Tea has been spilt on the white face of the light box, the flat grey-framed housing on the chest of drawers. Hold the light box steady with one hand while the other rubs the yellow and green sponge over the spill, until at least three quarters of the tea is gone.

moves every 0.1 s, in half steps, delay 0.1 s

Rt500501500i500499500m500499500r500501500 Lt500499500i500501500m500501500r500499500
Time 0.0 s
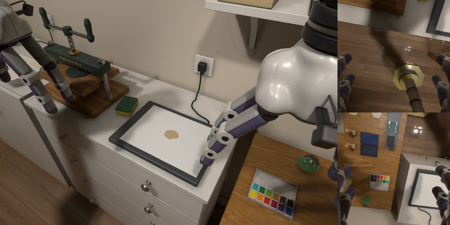C541 R550587309500600500407500537202t529383735i529616735m471616735r471384735e590522200 L401589370500600500593500464202t529617735i529383735m471383735r471617735e293521325

R499502502t500512500i500488500m500488500r500512500 L506502502500502500500t500488500i500512500m500512500r500488500
R496506505502500501500 L513506506500506500500
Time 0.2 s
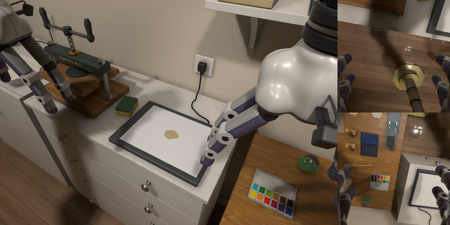C541 R549587310500600500407500537191t529391735i529608735m471608735r471392735e590522200 L402589370500600500593500462192t529609735i529391735m471391735r471609735e294521325

R492514512502502504500t500510499i500489499m500489499r500511499 L526510512500514500500t500490500i500511500m500511500r500489500
R490520518503502508500t500506499i500490499m500490499r500510499 L538516517500520500500t500494500i500511500m500511500r500489500
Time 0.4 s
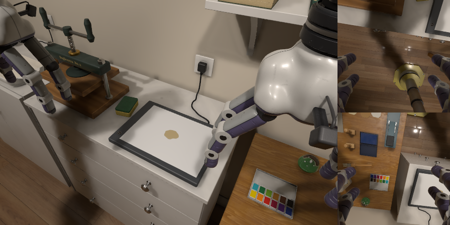C541 R548589311498600501407498537179t529397734i529602735m471602735r471398735e590523201 L405590371500600500590500457180t529603735i529397735m471397735r471603735e296522326

R486528525505502510500t500505500i500489500m500489500r500511500 L548520521500526500500t500495500i500511500m500511500r500489500
R485536529508504512500t500506500i500488500m500488500r500512500 L554524523503532500500t500495500i500511500m500511500r500489500
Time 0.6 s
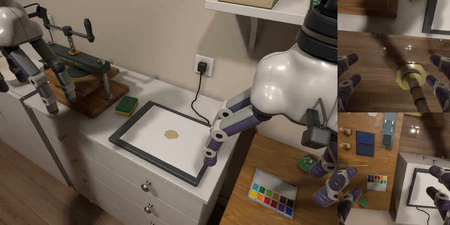C541 R547592314495600502408494538168t529400734i529594735m471594735r471405735e591525202 L410592374500600499585499448169t529600735i529405735m471405735r471595735e302523327

R478542537508504515500t500508500i500488500m500488500r500512500 L557522523503534500500t500493500i500511500m500511500r500489500
R476546540510504519500t500508500i500488500m500488500r500512500e510534504 L554524521504534501500t500492500i500511500m500511500r500489500
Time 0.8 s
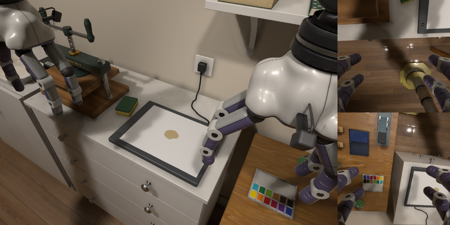C541 R544596318489599505409488539155t529406734i529587734m471587734r471413734e591528203 L416595376499600499578500437157t529595735i529412735m471412735r471588735e308525329

R473550543511506521500t500508500i500488500m500488500r500512500 L554522521504536501500t500492500i500511500m500511500r500489500
R474550541513506519500t500509500i500488500m500488500r500512500 L552522519504534501500t500491500i500511500m500511500r500489500
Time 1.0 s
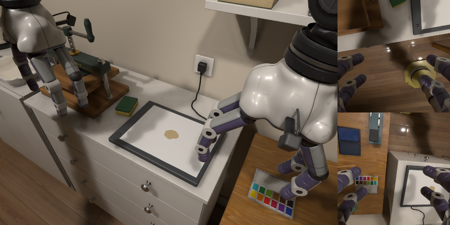C541 R541602323482598508411481541142t529411734i529579734m471579734r471421734e592531204 L421597378498600499568500427145t529589735i529419735m471419735r471581735e315526330

R473550543514506520500t500509500i500488500m500488500r500512500 L552522517503536500500t500491500i500511500m500511500r500489500
R474552544514506520500t500510500i500488500m500488500r500512500 L549522517504534498500t500491500i500511500m500511500r500489500
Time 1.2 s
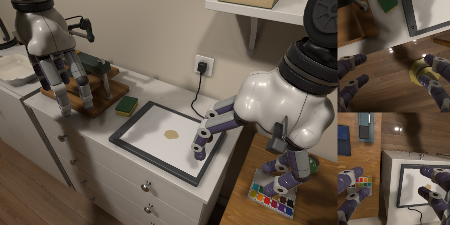C541 R538605326478597511412475541132t529416734i529574734m471574734r471426734e592536205 L426599380498600499561501421135t529585735i529424735m471424735r471576735e321528330

R474552544513506522500t500510500i500488500m500488500r500512500e513550498 L548522515506536500500t500491500i500510500m500510500r500489500
R474552544513506522500t500510500i500488500m500488500r500512500e511546496 L548520515504536501500t500490500i500505500m500505500r500495500
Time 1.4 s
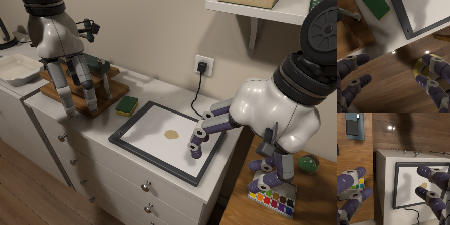C541 R535611331471595514415468542118t529423734i529566734m471566734r471434734e593541206 L430601382498600500550501413123t529579735i529431735m471431735r471569735e326530331

R476550543514506520500t500510500i500488500m500488500r500512500 L548518513504534501500t500490500i500504500m500504500r500496500
R478548540514506518500t500511500i500488500m500488500r500512500 L546518514504534501500t500490500
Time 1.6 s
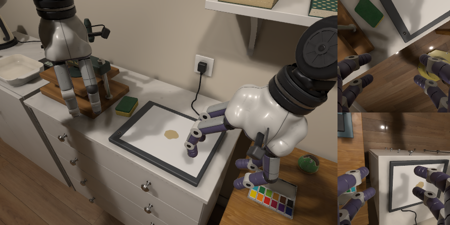C541 R531618337464591519419459543100t529431734i529557734m471557734r471443734e593545207 L437604383497600501535502406112t529571735i529433735m471433735r471566735e333532331

R480542535514506518500t500512500i500488500m500488500r500512500 L542520513506534500500t500500499i500506500m500506500r500494500
R479538532512506516500t500512500i500488500m500488500r500512500 L543520511506534500500t500493499i500516498m500516498r500484498
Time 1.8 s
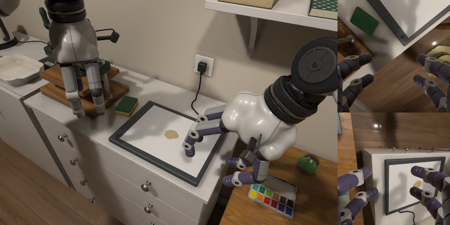C541 R529621341459588523423453543085t529439734i529550735m471550735r471451735e594550208 L441606385497600502522502403107t529569734i529437735m471437735r471563735e338533330

R483536528511504515500t500512500i500488500m500488500r500512500 L543518514506536500500t500496500i500504500m500504500r500496500
R485528526508504512500t500512500i500488500m500488500r500512500e503528500 L543518514506536500500t500497500i500495500m500495500r500506500
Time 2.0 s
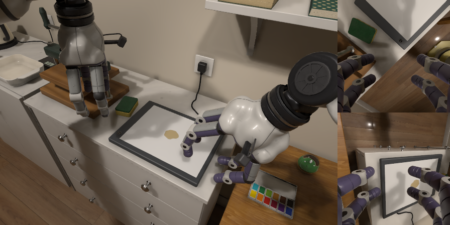C541 R527624343456586525425449542073t529445734i529544734m471544734r471456734e594554208 L444607386497600503512503401095t529564734i529444734m471444734r471556734e343535330

R488524519506504511500t500512500i500488500m500488500r500512500e504520495 L539522519506534500500
R490518515506504508500t500512500i500488500m500488500r500512500 L537524522507534498500t500501500
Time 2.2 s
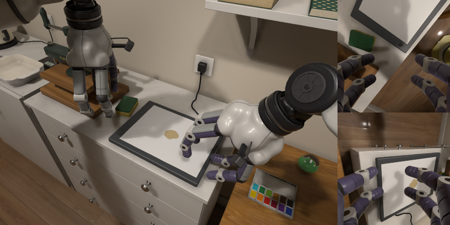C541 R525627346452584527428445542054t529455734i529535735m471535735r471465735e594556209 L450610389497600504496504400103t529565734i529436734m471436734r471564734e347536329

R494516510506502505500t500512500i500495500m500495500r500505500 L535528530508534497500r500502500
R498510509505502504500t500512500i500495500m500495500r500505500 L532532542510532495500
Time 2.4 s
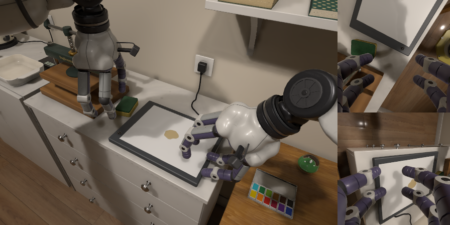C541 R525628346451583528429444542044t529461734i529530735m471530735r471470735e594558209 L452612391499600506486506401104t529565734i529436734m471436734r471565734e351538329

R498504506t500511500 L528540556510530495500
Rt500504499i500490498m500490498r500510498 L521542569511526494500
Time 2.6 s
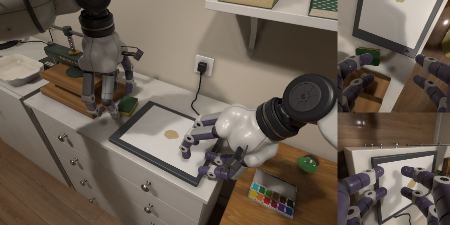C541 R524629347451582529429443542035t529469734i529529735m471529735r471471735e594559209 L455616397501600508475508404104t529565734i529435734m471435734r471565734e355541328

R500502500t500504500i500499500m500499500r500501500 L517542571511520494500
Rt500506498i500492497m500492497r500508497 L513538567510516495500
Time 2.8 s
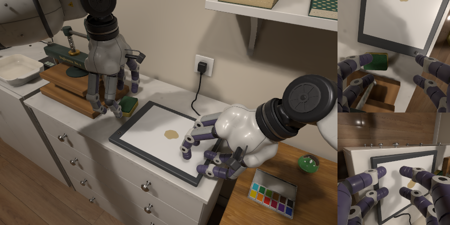C541 R524629347451582529430443542028t529470734i529524734m471524734r471476734e594559208 L457621404503599510467510406104t529565734i529435734m471435734r471565734e359545328

Rt500512497i500486495m500486495r500514495 L512530556510512495500
Rt500499501i500504501m500504501r500496501 L509524545508508497500
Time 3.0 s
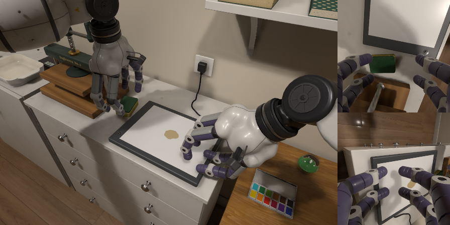C541 R524629347451582529430443542017t529477732i529519731m471519731r471481731e594559208 L458624410505599511462512408104t529565734i529435734m471435734r471565734e363548327

Ri500509503m500509503r500491503 L506516532508506497500
Rt500494502 L504512525507504498500
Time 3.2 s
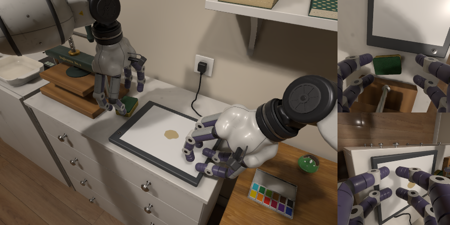C541 R524629347451582529430443542025t529474734i529524733m471524733r471476733e594559208 L459626414506599512460513409104t529565734i529435734m471435734r471565734e365550326

L502506515
hold
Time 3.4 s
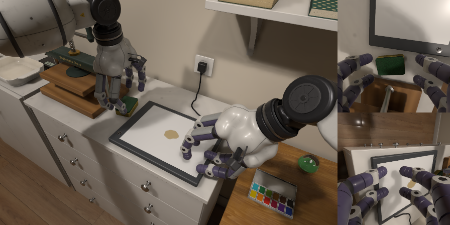C541 R524629347451582529430443542029t529472734i529527734m471527734r471473734e594559208 L459627415506599513459514410104t529565734i529435734m471435734r471565734e367551326

R500500500
L500500500503500500500
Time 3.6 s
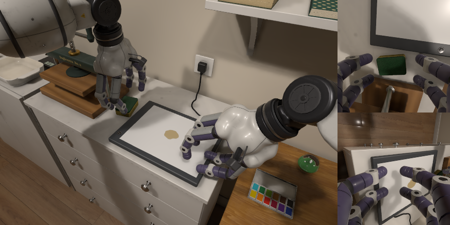C541 R524629347451582529430443542030t529472734i529527734m471527734r471473734e594559208 L459627416506599514459515410104t529565734i529435734m471435734r471565734e366550326

hold
hold
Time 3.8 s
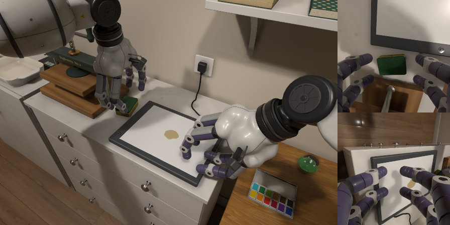C541 R524629347451582529430443542030t529472734i529527734m471527734r471473734e594559208 L459627416506599514459516410104t529565734i529435734m471435734r471565734e365550326

R499504502 L499502504
R497512503 L495506512
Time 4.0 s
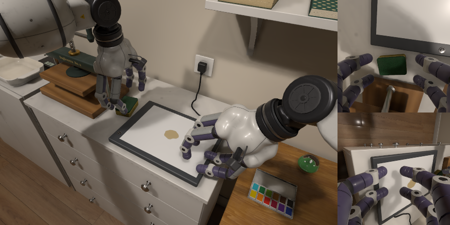C541 R524629347451582529430443542030t529472734i529527734m471527734r471473734e594559208 L459627416506599514459516410104t529565734i529435734m471435734r471565734e366550326

R495520506 L491520522
R495526506 L489534528
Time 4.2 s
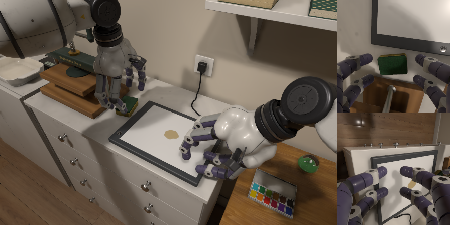C541 R524631348451582529430443542030t529472734i529527734m471527734r471473734e594560209 L458629418506599514459515410104t529565734i529435734m471435734r471565734e367552326

R496524505 L493542523
R497520503 L495542514
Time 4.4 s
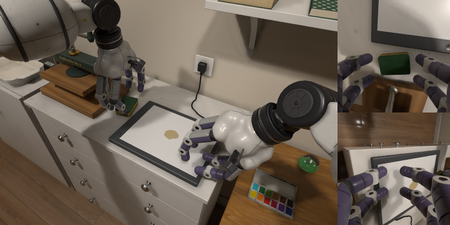C541 R523634348451582529430443542030t529472734i529527734m471527734r471473734e594562210 L457633421507599513459515410104t529565734i529435734m471435734r471565734e369555325

R499516502 L499538507503498500500
R497514500 L500530503
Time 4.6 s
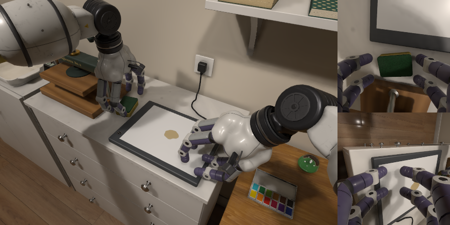C541 R523635349451582529430443542028t529474734i529527734m471527734r471473734e594563210 L457637421507599514459515410104t529565734i529435734m471435734r471565734e370557325

R498512499 L500520500
R497514500 L500514500
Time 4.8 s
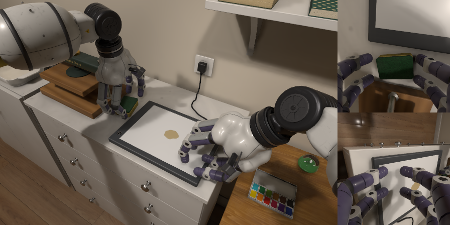C541 R523636349451582529430443542027t529475733i529527734m471527734r471474734e594563210 L457640421506599515460516410104t529565734i529435734m471435734r471565734e369558326

Rt500496502r500498501 L502510501
R497512500
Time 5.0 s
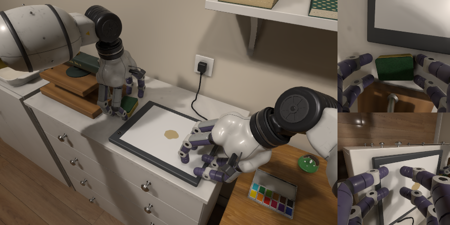C541 R523636349451582529429443542026t529476733i529527734m471527734r471475733e593563210 L457641421506599515460516410104t529565734i529435734m471435734r471565734e369558326

Rt500494503r500496502
Rt500493503 L499500502
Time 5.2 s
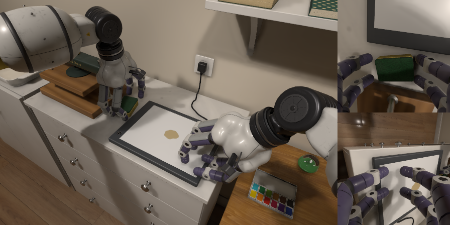C541 R523636349451582529429443542026t529476733i529527734m471527734r471475734e593563210 L457641421507599515460516410104t529565734i529435734m471435734r471565734e369558326

Rt500492503r500495502
Rt500492503r500495502
